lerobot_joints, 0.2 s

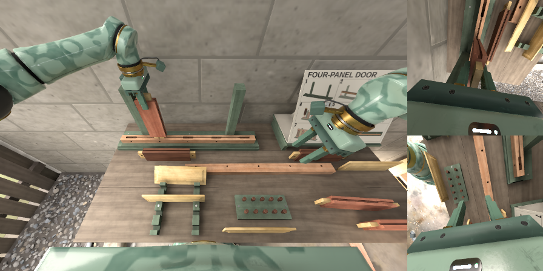R joints 87 80 -79 128 -108 95 -71, 363 -290 249, 0 29 -96, 100 -1 0, 46. L joints 99 35 -89 79 -127 114 -83, 565 216 265, 0 0 -100, -100 0 0, 24. Torso joints 331. Base. Head 0 51. Camera 145 0 600, 62 0 -78, 0 -100 0
{"right_j1.pos": 87.2, "right_j2.pos": 79.8, "right_j3.pos": -79.5, "right_j4.pos": 127.9, "right_j5.pos": -108.4, "right_j6.pos": 95.0, "right_j7.pos": -71.2, "right_grip.pos": 42, "left_j1.pos": 99.0, "left_j2.pos": 34.6, "left_j3.pos": -88.6, "left_j4.pos": 78.8, "left_j5.pos": -126.5, "left_j6.pos": 113.6, "left_j7.pos": -83.2, "left_grip.pos": 22, "t1.pos": 330.8, "forward.pos": 0.0, "left.pos": 0.0, "turn_left.pos": 0.0, "pan.pos": -0.1, "tilt.pos": 51.5}

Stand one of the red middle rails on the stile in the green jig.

{"right_j1.pos": 87.2, "right_j2.pos": 79.8, "right_j3.pos": -79.5, "right_j4.pos": 128.0, "right_j5.pos": -108.4, "right_j6.pos": 95.0, "right_j7.pos": -71.2, "right_grip.pos": 42, "left_j1.pos": 98.4, "left_j2.pos": 34.6, "left_j3.pos": -88.5, "left_j4.pos": 78.8, "left_j5.pos": -126.6, "left_j6.pos": 113.1, "left_j7.pos": -82.9, "left_grip.pos": 12, "t1.pos": 330.9, "forward.pos": 0.0, "left.pos": 0.0, "turn_left.pos": 0.0, "pan.pos": -0.2, "tilt.pos": 51.3}
